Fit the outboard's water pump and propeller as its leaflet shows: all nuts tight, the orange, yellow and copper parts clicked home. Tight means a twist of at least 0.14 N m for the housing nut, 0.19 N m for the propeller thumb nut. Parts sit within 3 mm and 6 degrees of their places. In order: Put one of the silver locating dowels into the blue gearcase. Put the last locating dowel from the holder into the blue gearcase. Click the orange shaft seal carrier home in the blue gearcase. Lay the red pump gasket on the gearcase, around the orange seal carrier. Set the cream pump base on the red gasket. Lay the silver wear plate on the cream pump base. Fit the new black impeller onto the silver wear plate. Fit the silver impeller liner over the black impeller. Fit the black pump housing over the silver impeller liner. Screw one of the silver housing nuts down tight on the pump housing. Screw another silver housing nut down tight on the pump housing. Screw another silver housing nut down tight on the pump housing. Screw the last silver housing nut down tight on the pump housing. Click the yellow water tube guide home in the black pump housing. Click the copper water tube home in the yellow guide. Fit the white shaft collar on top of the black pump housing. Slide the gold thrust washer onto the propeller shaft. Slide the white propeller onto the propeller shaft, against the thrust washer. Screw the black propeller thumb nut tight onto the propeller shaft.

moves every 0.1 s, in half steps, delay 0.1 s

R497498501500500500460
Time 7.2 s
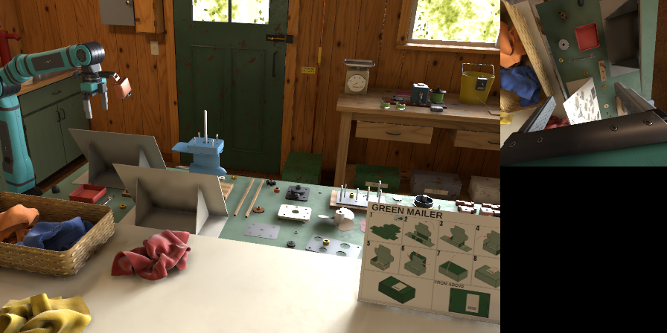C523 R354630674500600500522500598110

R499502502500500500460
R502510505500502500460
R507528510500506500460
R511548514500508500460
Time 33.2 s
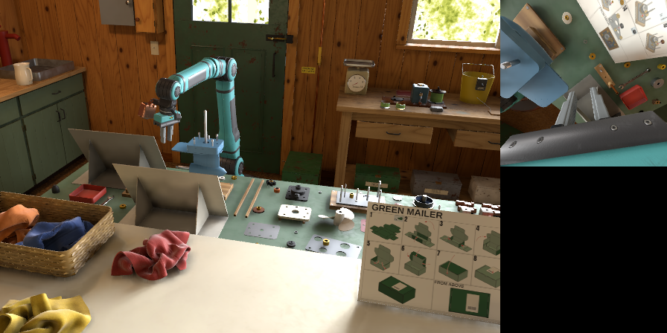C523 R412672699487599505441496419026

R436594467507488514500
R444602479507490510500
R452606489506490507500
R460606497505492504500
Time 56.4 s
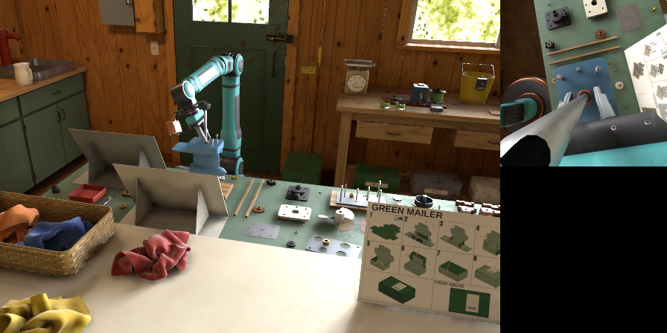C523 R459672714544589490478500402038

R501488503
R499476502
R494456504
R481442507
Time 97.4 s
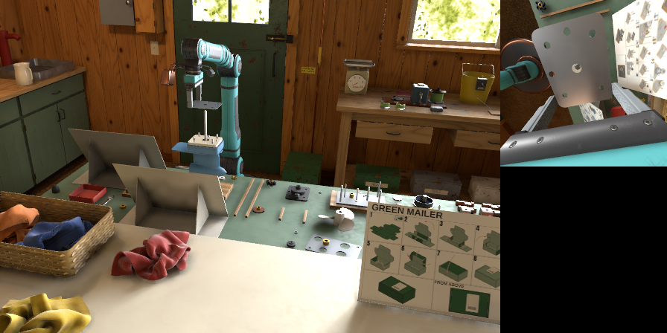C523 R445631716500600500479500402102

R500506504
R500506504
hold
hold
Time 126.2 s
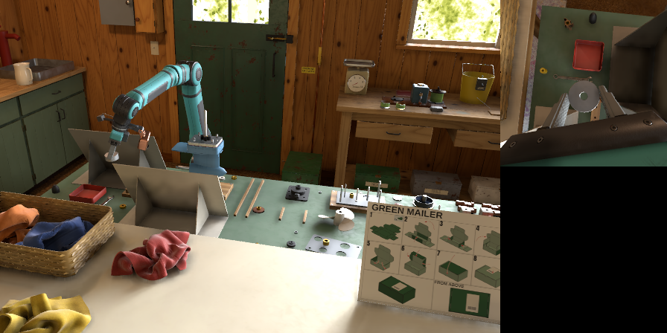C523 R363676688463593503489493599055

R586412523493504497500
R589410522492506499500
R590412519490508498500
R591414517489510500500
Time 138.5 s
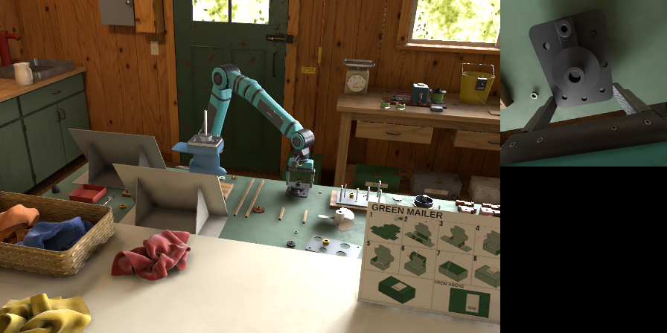C523 R565727722500600500403500524102

R442396492493536501500
R438394492493538501500
R434390490493540501500
R434390490493540501500
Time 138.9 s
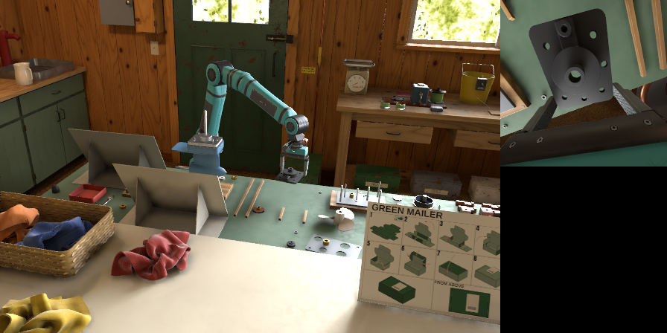C523 R555708720499600496411501545102

R434390490493538501500
R434390490494538499500
R433392492495538498500
R432392491496538498500
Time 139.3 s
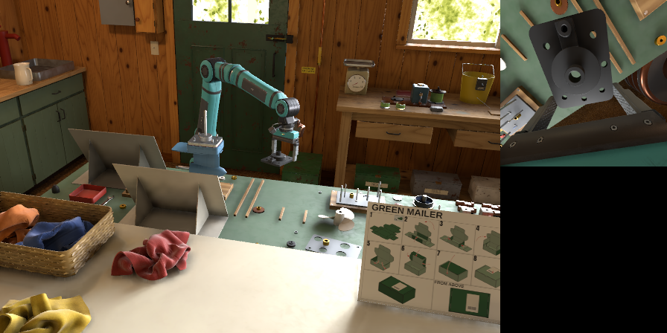C523 R543688718498600493425503567102

R430394490496536498500
R431394489499536497500
R431396489500536496500
R428394490502534496500
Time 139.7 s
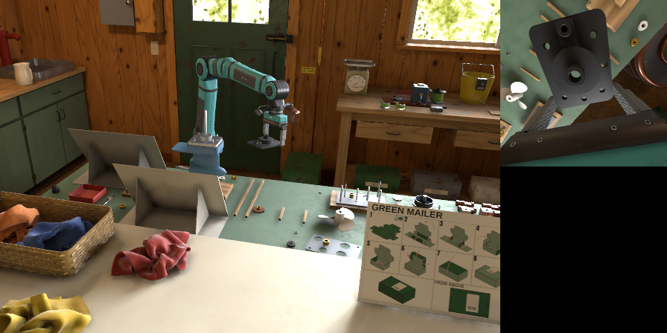C523 R530669716498600492444505583102

R426398489504532495500
R423398490505532494500
R422402489507532494500
R416406491509532495500
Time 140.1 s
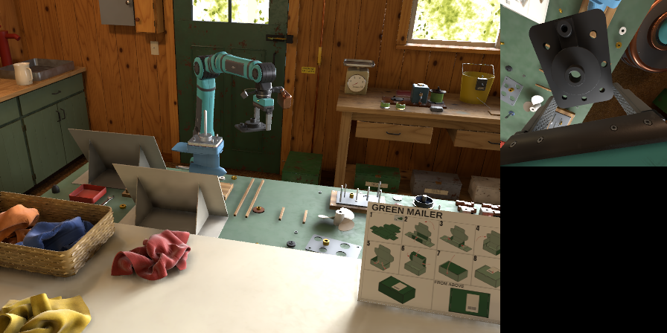C523 R516650714502600496463505593102

R410416490508534497500
R401424491508536497500
R393436494504538500500
R390450496504538502500
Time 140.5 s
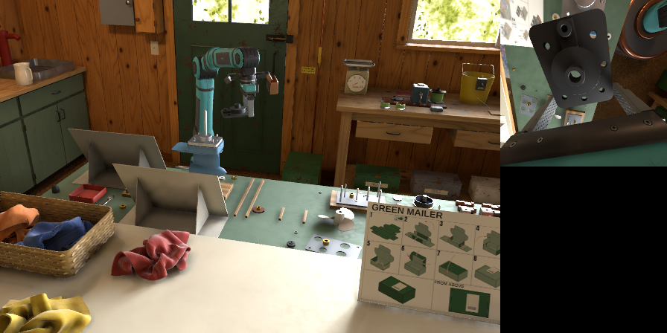C523 R499635712504600501486500599102

R391466499502536505500
R399482501502534505500
R411492502499528506500
R424500503498524505500
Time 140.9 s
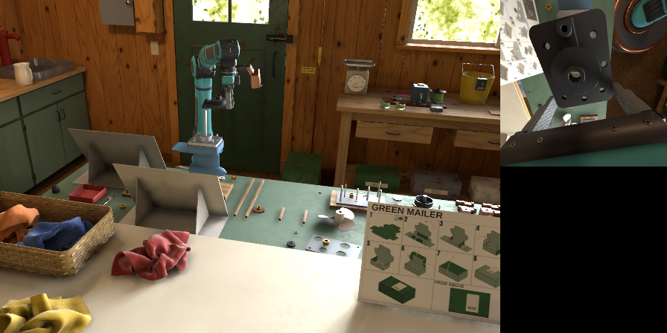C523 R480629711503600502509498600102

R439502503498518505500
R454502504498514504500
R471504502498510504500
R484506502
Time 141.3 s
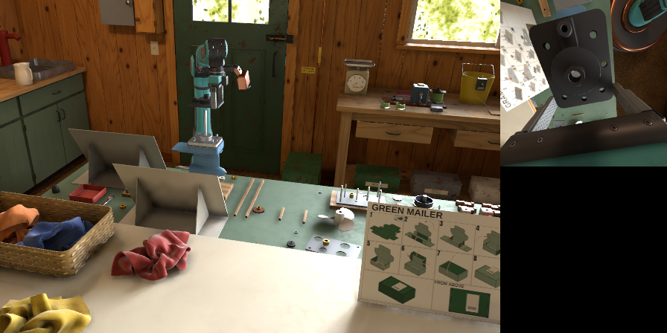C523 R469630712501600500521500598102

R493508501
R497506501
R500506500
R499504502
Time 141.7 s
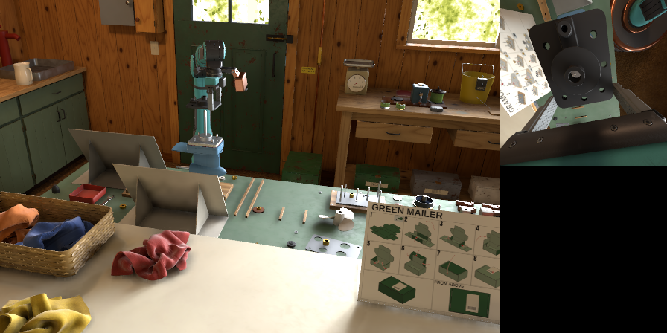C523 R468632712500600500522500598102

R499502502
hold
hold
R501506503
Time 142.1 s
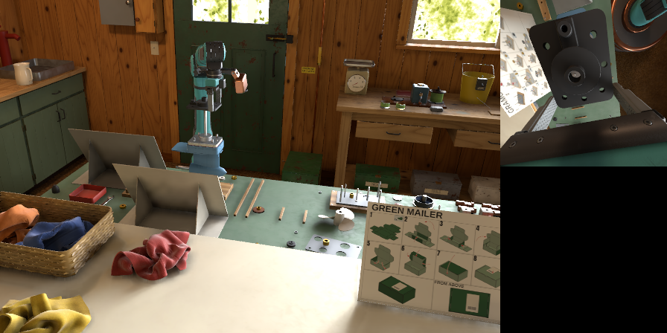C523 R468633711500600500522500598102

R504516502
R504528502499498502500
R501534503
R500532504
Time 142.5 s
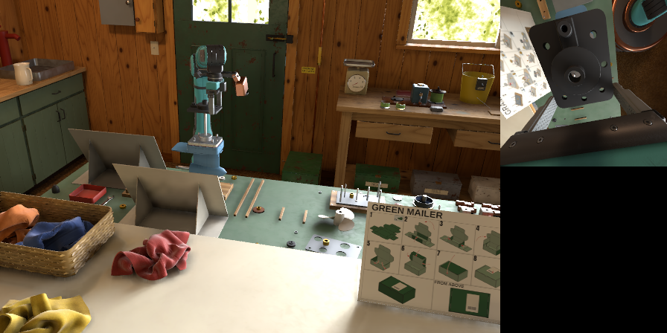C523 R469638711500600500521500598102

R498528504
R499522502
R499520502
R499522502
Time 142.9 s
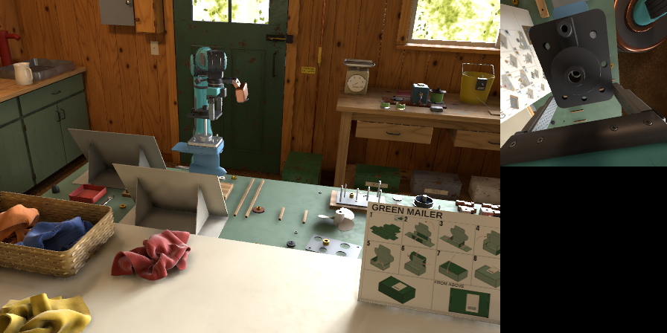C523 R469643711500600500521500598102

R498528504
R498544504
R499558502
R499566502
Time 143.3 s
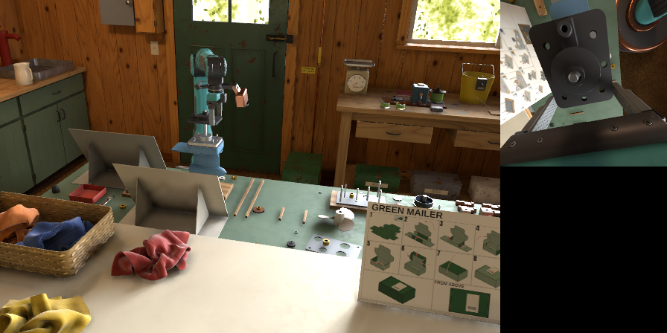C523 R469651711500600500521500598102

R499564502
R498552504500500500500
R498540504
R498526504
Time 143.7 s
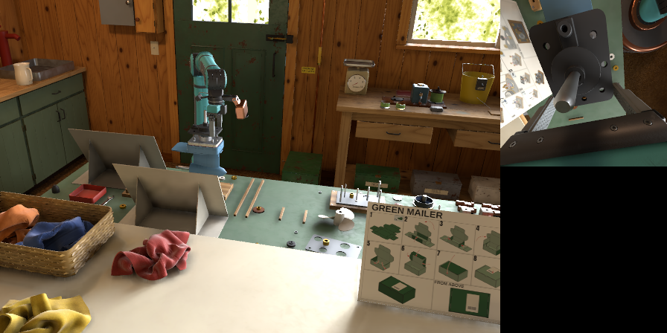C523 R469663711500600500521500598102

R498518504
R499514502
R499514502
R499518502
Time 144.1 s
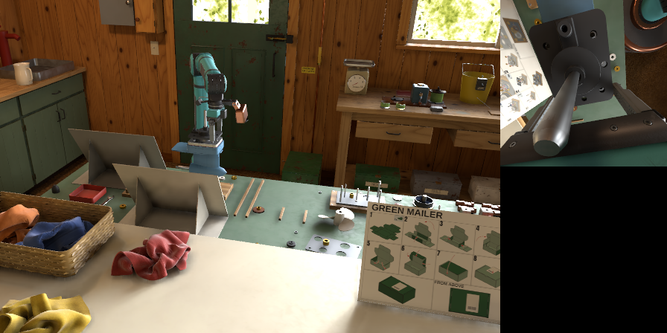C523 R469666711500600500521500598102

R498518504
R499516502
R499512502
hold
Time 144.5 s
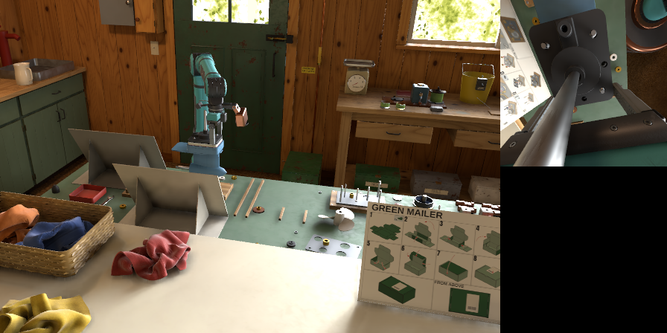C523 R469670711500600500521500598102

hold
hold
hold
hold
R497500501500500500510
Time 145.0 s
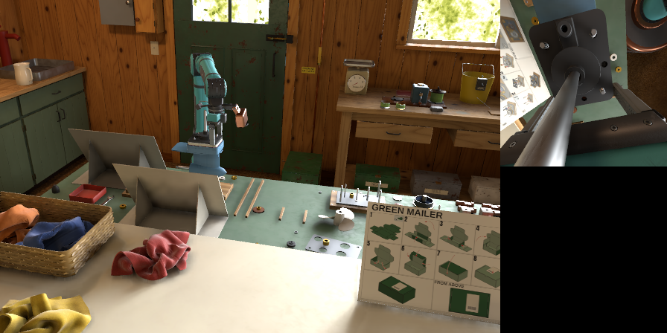C523 R469670711500600500521500598102

hold
R498500504
hold
R498492504
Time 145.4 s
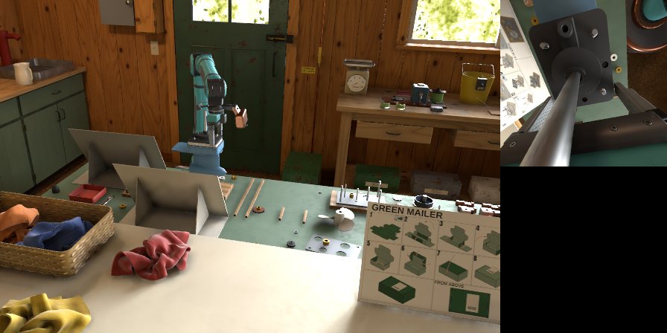C523 R469671711500600500521500598110

R499482502
R502464501
R504444502
R520446500498508499460
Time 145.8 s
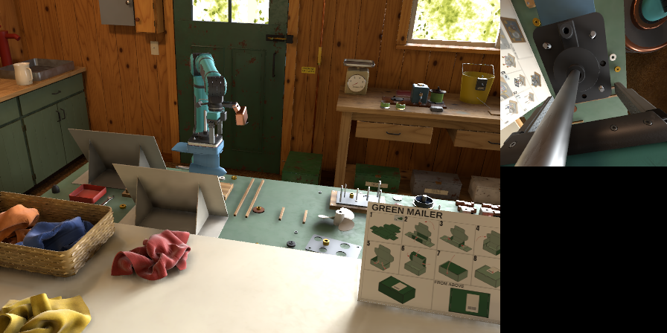C523 R469665711500600500521500598110

R547470497498522499460
R576498492498534499460
R589516492500540500460
R593524494500542500462
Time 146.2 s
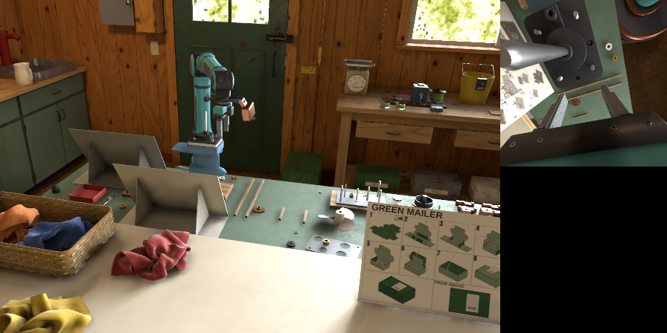C523 R481663710500600499539501592043

R591528497499544497500
R590530499497544497500
R589532503499542497500
R588534504499542497500
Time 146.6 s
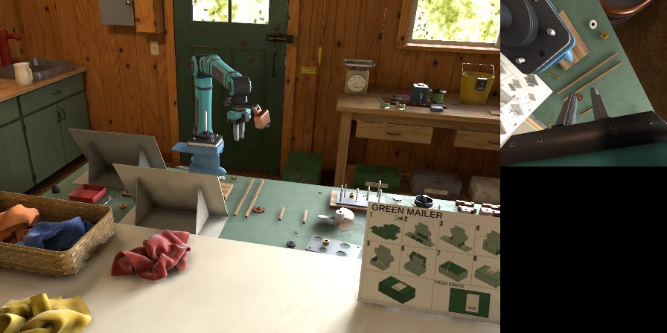C523 R498669709500600499563501578026

R584536507499542497500
R584538509499544497500
R583538511499542497500
R585538512499542497500
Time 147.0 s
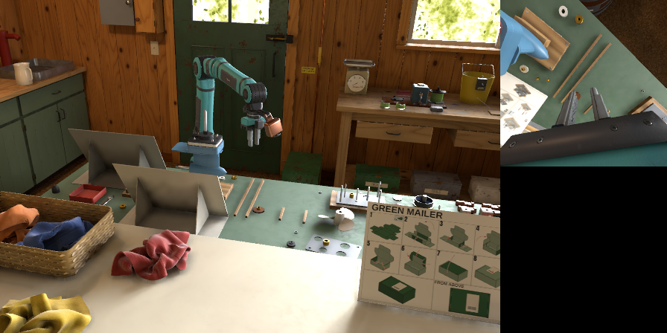C523 R514676710500600498582501557026

R582540513499542497500
R581542515499544497500
R580542516499542497500
R580544518501542498500
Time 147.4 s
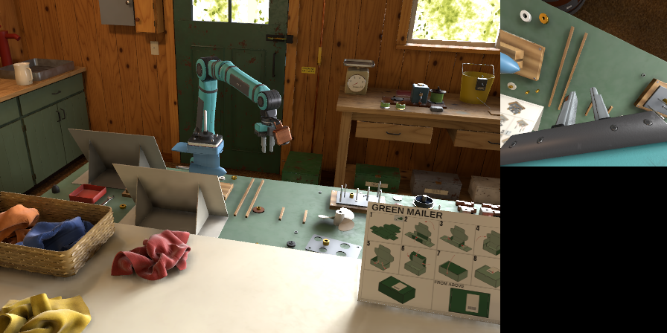C523 R530685712501600498595500532026

R580546518501542498500
R578546517501544498500
R579546516498542499500
R577546515498542499500
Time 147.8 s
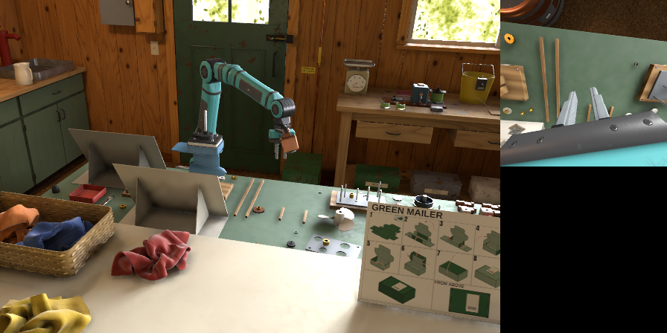C523 R545694714500600498600500504026

R576548512501542498500
R574548511501544498500
R573548509501544498500
R574548507501542498500
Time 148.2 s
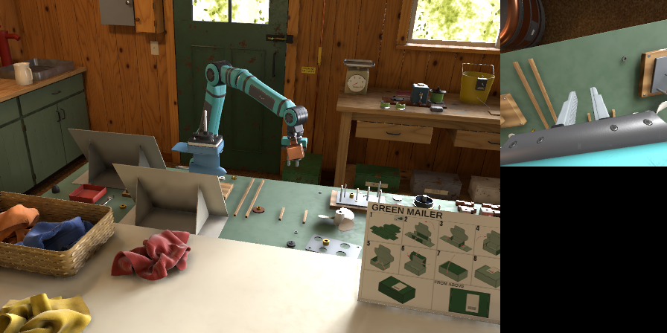C523 R560703716500600498597499475026

R573548504501542498500
R570548501501542498500
R568550500501542498500
R566548499501540498500
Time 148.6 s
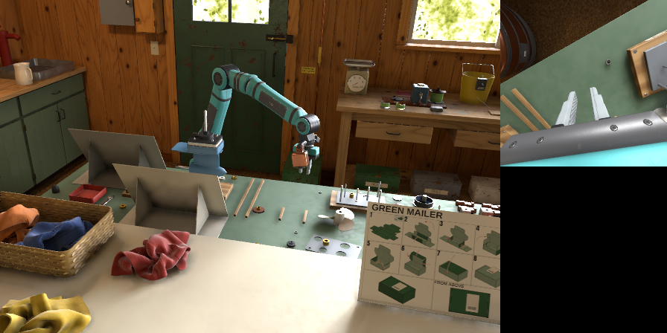C523 R573713716500600498587499450026

R561546497503538499500
R553542493503534499500
R546536495500530500500
R537528495500526500500
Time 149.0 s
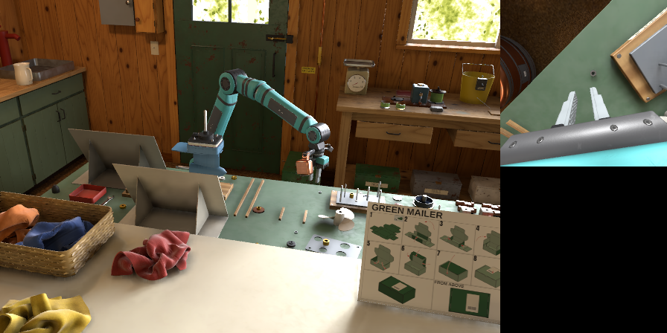C523 R584722714500600500573500431026

R528522497500520500500
R520516496501514498500
R514510498501510498500
R508504501
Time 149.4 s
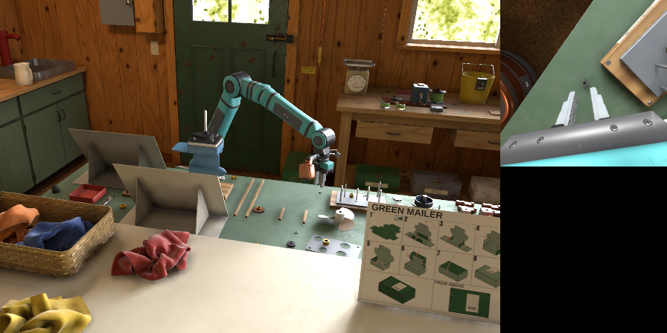C523 R589726713500600500565500424026

R504500502500502500500
hold
hold
hold
R499506502500502500500
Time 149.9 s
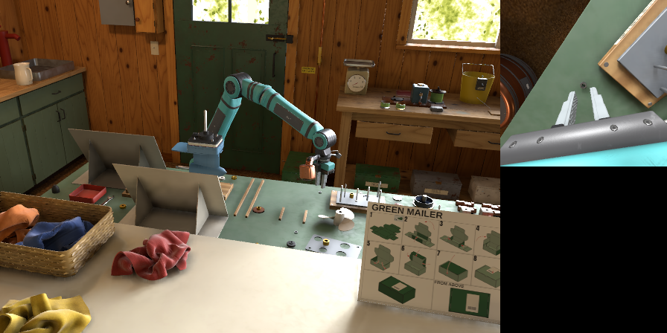C523 R589726713500600500564500423026

R499516502
R499530502500504500500
R499536502500504500500
R499534502
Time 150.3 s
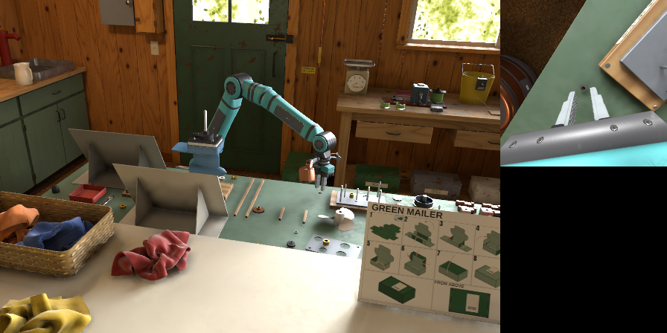C523 R589731713500600500562500422026

R499524502500502500500
R499512502
hold
hold
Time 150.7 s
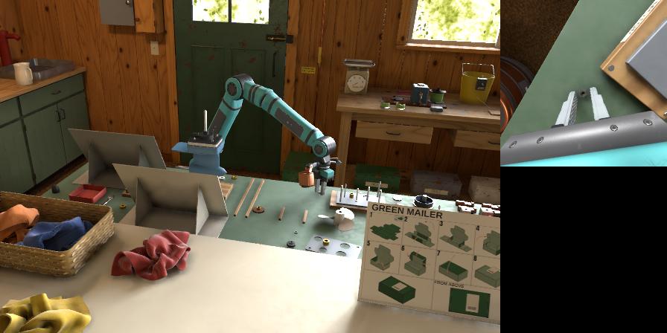C523 R589735713500600500561500421026

R499496502500500500481
hold
hold
hold
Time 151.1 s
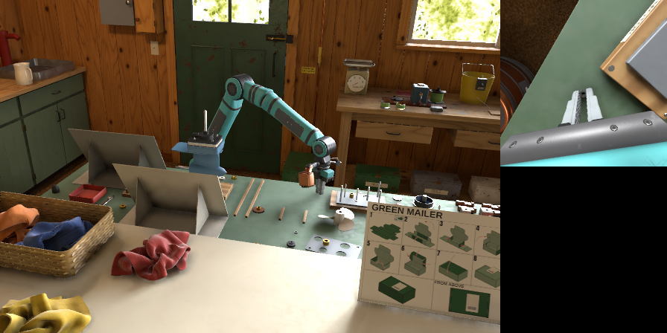C523 R589735713500600500561500421012

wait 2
R497488501
R495474502
R478456499498502499500
R460442495497506501500
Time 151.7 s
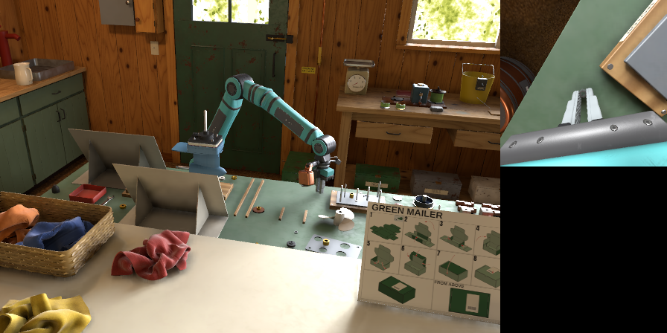C523 R588732713500600500561500421012

R434428490497508501500
R418422487498510504500
R408416485498510504500
R404416485498510504500
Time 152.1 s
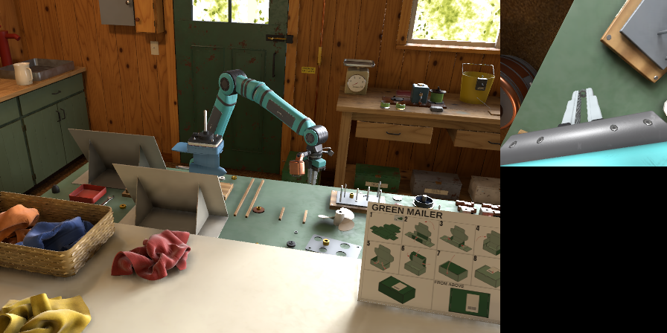C523 R575718711499600499556500417012

R402416484498510504500
R400418483
R400420483501504503500
R400424483
